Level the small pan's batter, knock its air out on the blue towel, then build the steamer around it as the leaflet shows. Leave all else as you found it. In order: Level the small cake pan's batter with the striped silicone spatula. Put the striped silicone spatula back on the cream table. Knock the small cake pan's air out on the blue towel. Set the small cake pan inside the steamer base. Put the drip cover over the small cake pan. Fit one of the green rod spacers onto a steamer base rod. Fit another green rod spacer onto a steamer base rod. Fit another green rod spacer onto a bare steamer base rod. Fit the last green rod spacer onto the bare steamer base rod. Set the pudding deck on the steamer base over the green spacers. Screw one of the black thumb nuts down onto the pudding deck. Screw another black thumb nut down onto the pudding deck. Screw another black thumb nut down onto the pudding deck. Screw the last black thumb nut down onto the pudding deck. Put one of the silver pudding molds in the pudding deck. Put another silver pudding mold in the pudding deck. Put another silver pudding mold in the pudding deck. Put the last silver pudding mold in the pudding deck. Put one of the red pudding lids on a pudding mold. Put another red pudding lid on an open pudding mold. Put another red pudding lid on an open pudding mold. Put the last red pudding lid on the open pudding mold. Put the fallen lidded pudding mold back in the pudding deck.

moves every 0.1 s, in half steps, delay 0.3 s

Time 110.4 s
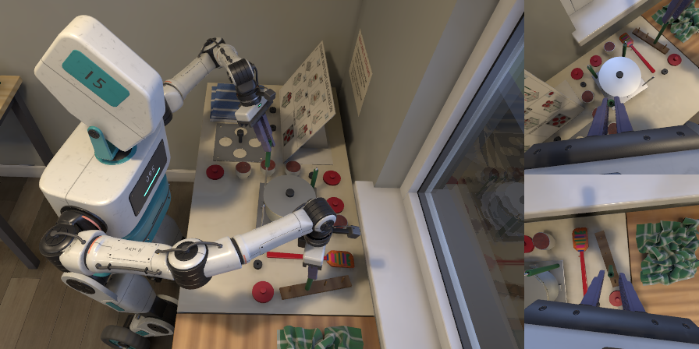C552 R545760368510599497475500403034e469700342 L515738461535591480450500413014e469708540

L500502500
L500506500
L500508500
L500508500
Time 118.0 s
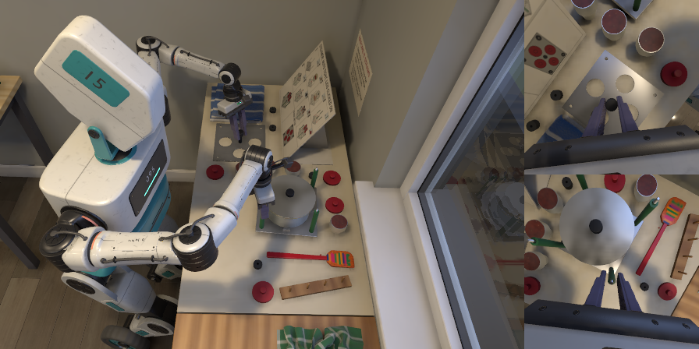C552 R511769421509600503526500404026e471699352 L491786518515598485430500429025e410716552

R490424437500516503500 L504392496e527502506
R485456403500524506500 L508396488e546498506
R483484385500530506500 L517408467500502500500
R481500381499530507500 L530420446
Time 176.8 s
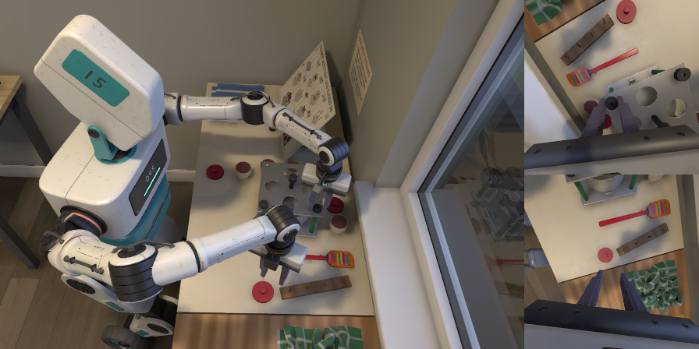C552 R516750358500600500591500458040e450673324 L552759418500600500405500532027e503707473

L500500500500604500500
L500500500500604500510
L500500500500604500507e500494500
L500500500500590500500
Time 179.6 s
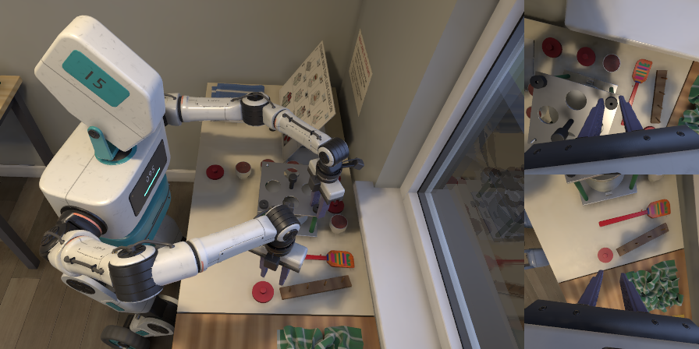C552 R516750358500600500591500458040e450673324 L552760417500600500536500407034e503708472

L500500500500482500500
L501500501500564500500
L500500500500604500500
L500500500500612500500
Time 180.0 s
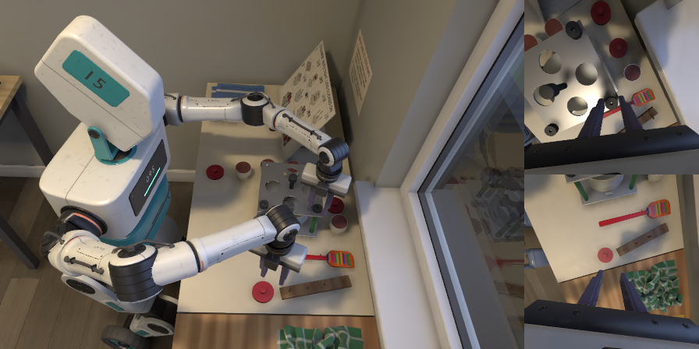C552 R517750358500600500591500458040e450673324 L552760417500600500595500470034e503708472

L500500500500612500500e500496500
L500500500500612500500
L500500500500612500500
L500500500500604500500
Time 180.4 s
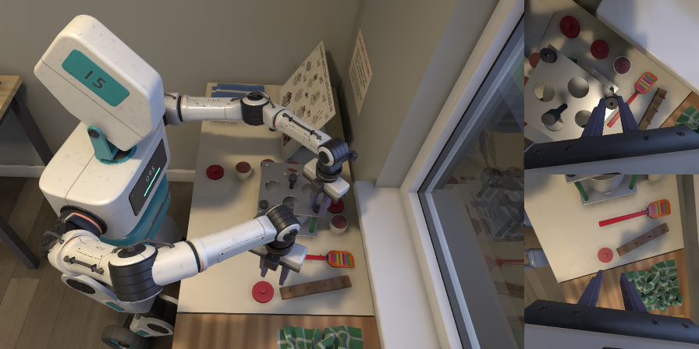C552 R516750358500600500591500458040e450673324 L552759418500600500559500419028e503708472

L500500500500564500500
L501500499500524500500
hold
hold
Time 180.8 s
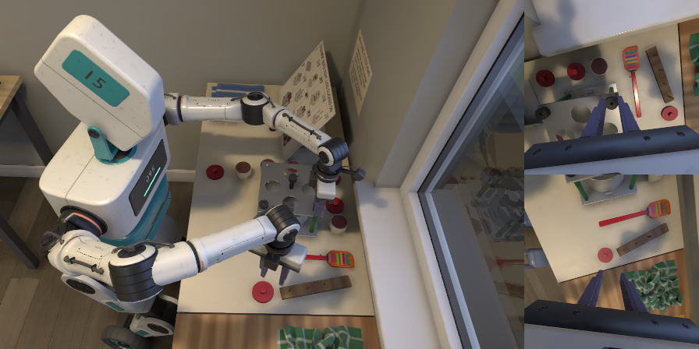C552 R516750358500600500591500458040e450673324 L552759418500600500482500402028e503708473

L500500500500546500500e499494504
L500500500500592500500
L500500500500610500500
L501500499500612500500
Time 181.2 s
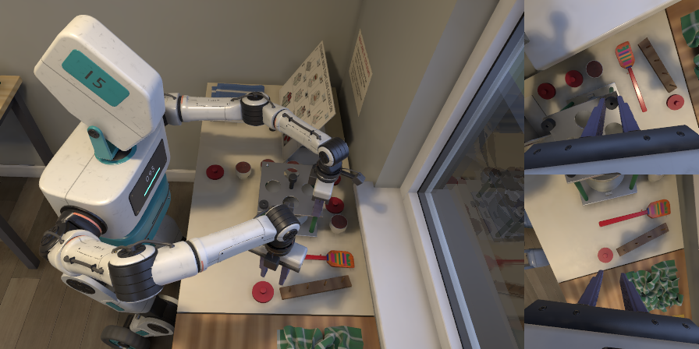C552 R516750358500600500591500458040e450673324 L552759418500600500471500404028e503708472

L501500499500612500500e500496497
L501500499500610500500
L500500500500612500500
L500500500500612500500
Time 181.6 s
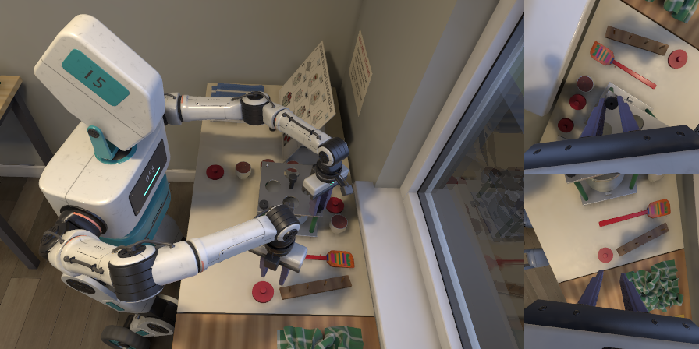C552 R516750358500600500591500458040e450672324 L552759418500600500419500441028e503708473

L500500500500612500500e501496499
L500500500500612500500
L500500500500612500500
L500500500500612500500
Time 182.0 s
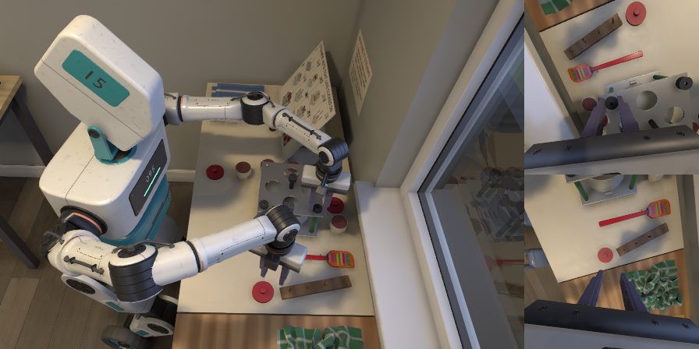C552 R516750358500600500591500458040e450673324 L552760418500600500405500530028e503708473

L500500500500612500500e500496500
L500500500500612500510
L500500500500612500507
L500500500500596500500
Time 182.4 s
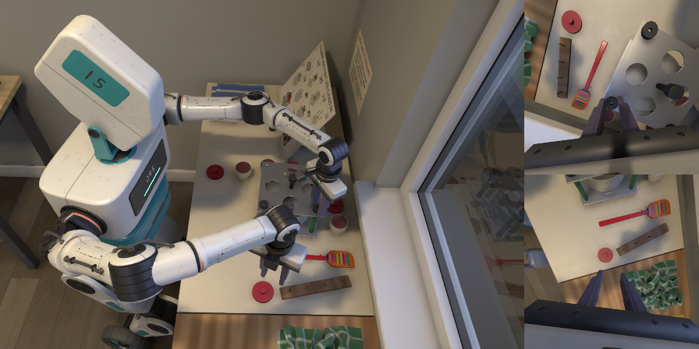C552 R516750358500600500591500458040e450673324 L552760418500600500449500586028e503708473

L500500500500518500500e500496500
L500502500500436500500
L500500500500396500500
L500500500500388500500
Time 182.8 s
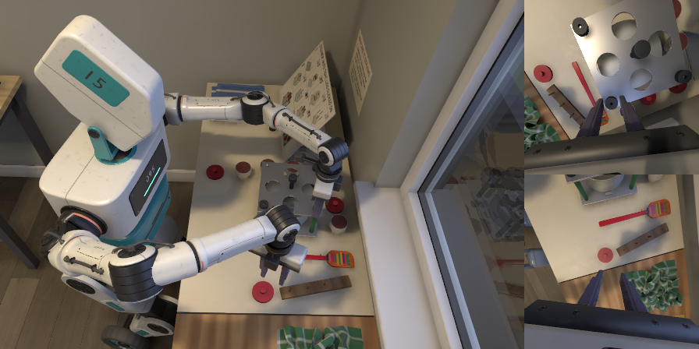C552 R516750358500600500591500458040e450673324 L552760418500600500529500596038e503707473

L500500500500388500500e500496500
L500500500500388500500
L500500500500388500500
L499502499500388500500
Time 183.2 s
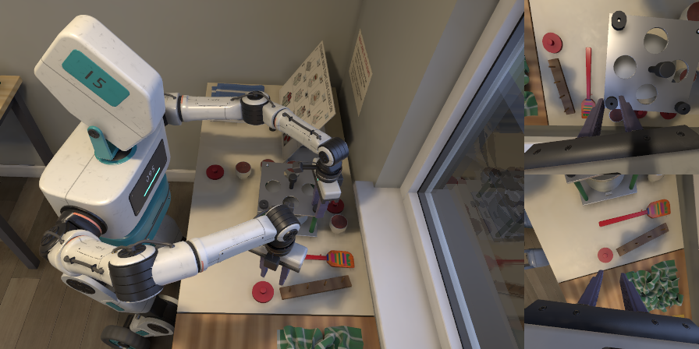C552 R516750358500600500591500458040e450673324 L552760418500600500474500597035e503708473

L500500500500388500500e499496501
L500498500500388500500
L500498500500388500500
L500500500499390501500
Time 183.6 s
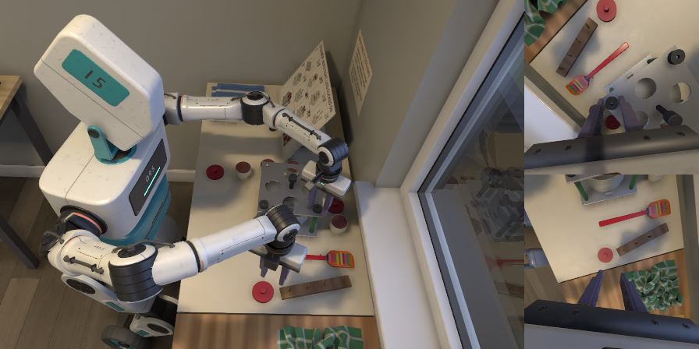C552 R516750358500600500591500458040e450673324 L552760418500600500416500554035e503708473

L500502500500390500500
L500500500500388500500e500496500
L499500499500388500500
L501498501500388500500
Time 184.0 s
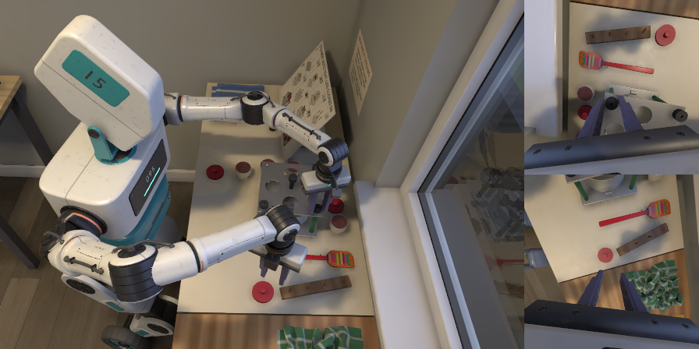C552 R516750358500600500591500458040e450673324 L552760417500600500407500464035e503708473

L500502500500388500500
L500500500500388500500e499498501
L500500500499388501500
L501498501500388500500
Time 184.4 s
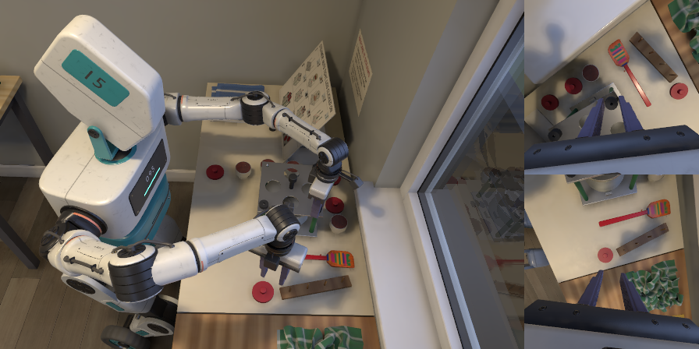C552 R516750358500600500591500458040e450673324 L552760418500600500464500407035e503708473

L500502500500388500500
L499500499500390500465e500496500
L500500500500390500500
L500498500500404500500
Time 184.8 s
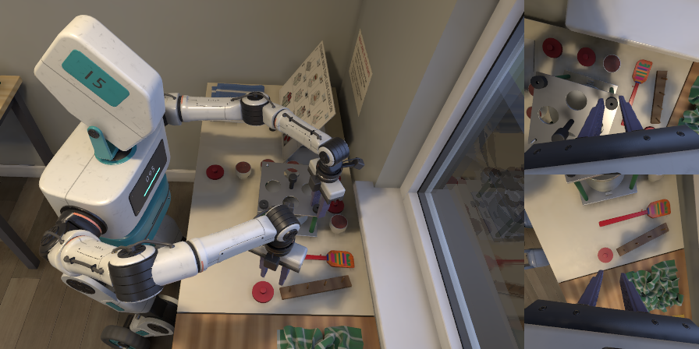C552 R516750358500600500591500458040e450673324 L552760418500600500546500411035e503708472

L499502501500480500500
L500502500499564499500
L500502500500604500500e499496504
L500502500500612500500
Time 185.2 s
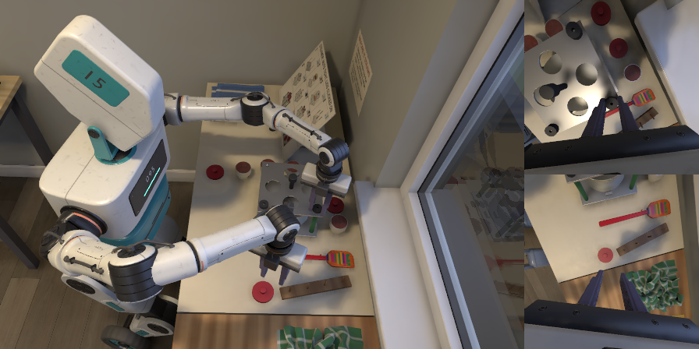C552 R516750358500600500591500458040e450673324 L552760418500600501595500470027e503708472

L500502500500612500500
L500500500500612500500
L500500500500612500500
L500500500500612500500e500494500
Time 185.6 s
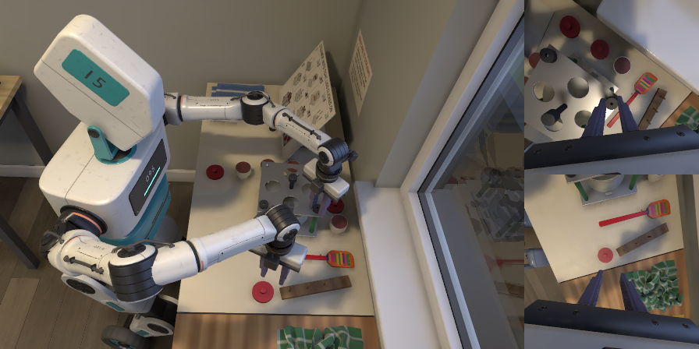C552 R516750358500600500591500458040e450673324 L552760418500600500559500420026e503707473

L500500500500612500500
L500500500500612500500
L500500500500612500500
L500500500500612500500
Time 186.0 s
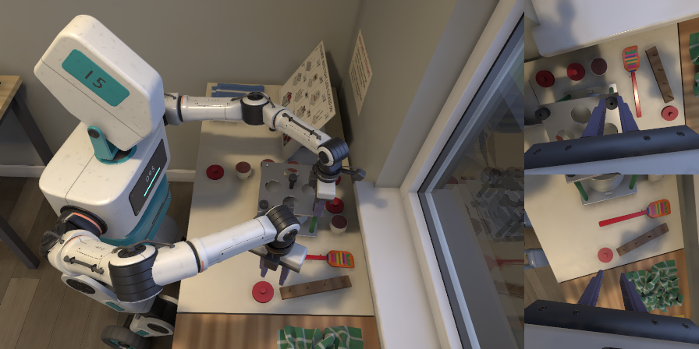C552 R516750358500600500591500458040e450673324 L552760418500600500480500402026e503707473

L500500500500612500500e500494500
L500500500500612500500
L500500500500612500500
L500500500500612500500
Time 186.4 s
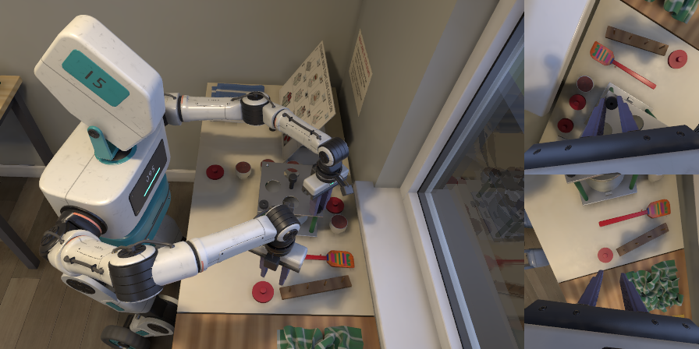C552 R516750358500600500591500458040e450673324 L552760418500600500414500450026e503708473

L500500500500612500500
L500500500500612500500e499494501
L500500500500612500500
L500500500500604500500
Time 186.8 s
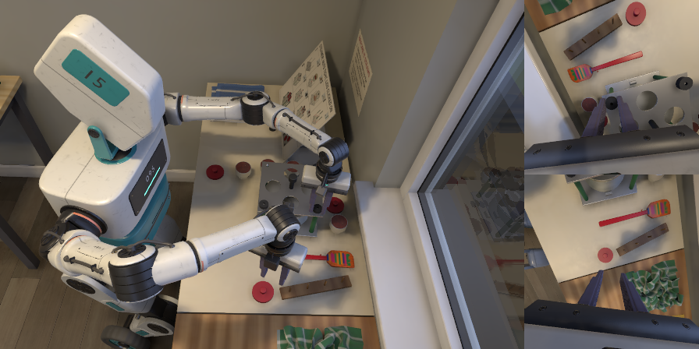C552 R516750358500600500591500458040e450673324 L552760418500600500405500530026e503708473

L500500500500564500500
L500500500500524500500
hold
hold
